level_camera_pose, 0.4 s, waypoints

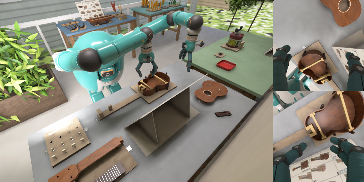R 48 474 662, 4 100 1, 97 -4 23, 56, tips 0 -37 146, 12 36 147, -12 36 147. L 293 447 733, -1 100 0, 2 0 -100, 126, tips 0 75 145, 12 -74 147, -12 -74 147. Base. Camera 646, -2 68 73, 100 3 0
R512619416504600501597496523056t500500500i500500500m500500500 L573612433499600500502500400126t500500500i500500500m500500500 B500500500

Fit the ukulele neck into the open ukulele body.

R500614395503600501581497559056
